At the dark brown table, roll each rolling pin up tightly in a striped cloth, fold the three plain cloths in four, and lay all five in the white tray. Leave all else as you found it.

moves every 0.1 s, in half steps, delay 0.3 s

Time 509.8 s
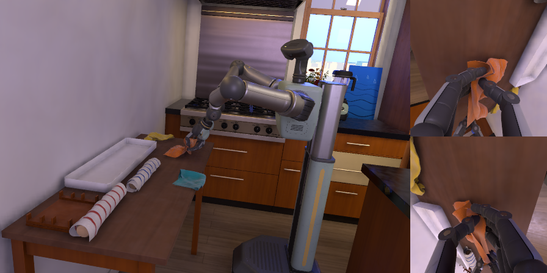C516 R500620659451587493586547481000t500493645i523495644m500508650r477499646e555514722 L494621619456587520411454505000t500508645i523505644m500491649r477477645e532529537

R534524499 L527520496497502494500
R522516499 L517514496
L508506497498500498500
hold
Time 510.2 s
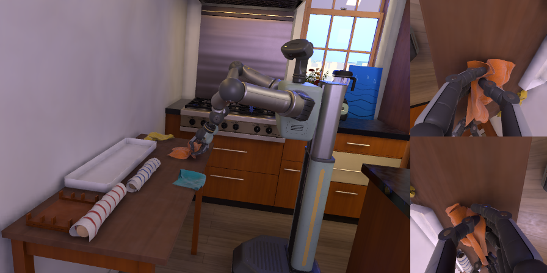C516 R507625658452588494587546482000t500493645i523495644m500508650r477499646e553517720 L500626618460590519409458507000t500508645i523505644m500491649r477477645e531531537

hold
hold
hold
hold
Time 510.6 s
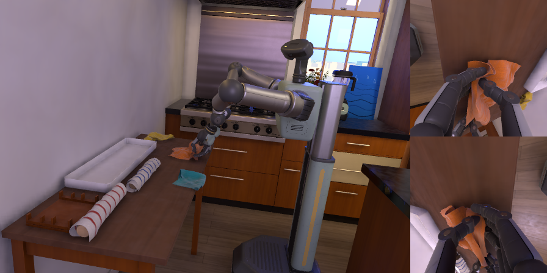C516 R509627658452588494587546482000t500493645i523495644m500508650r477499646e553517720 L501627618461590519409460507000t500508645i523505644m500491649r477477645e531531537

L502498498t500490495i500499500m500513495
L504496497t500496497i500493501m500506496r500502500
L506494497t500507499i500483502m500496497r500503501
L506492497t500512500i500482501m500490497r500504501
R504498501 L510492497500500500500t500513500i500482501m500489498r500503501
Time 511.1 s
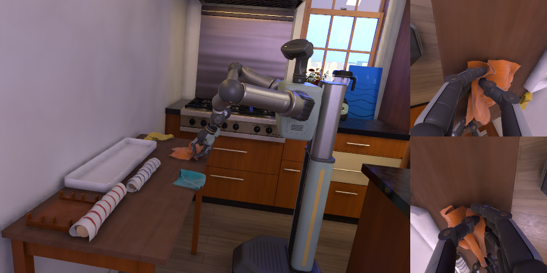C516 R509627658452588494587546482000t500493645i523495644m500508650r477499646e553517720 L502627618461590518409460507000t500508645i523503644m500491649r477477645e531531537

L512490498t500509501e503492496
L512488498502500500500i500493501m500496500e505490493
L512486498504500499500
L511482495
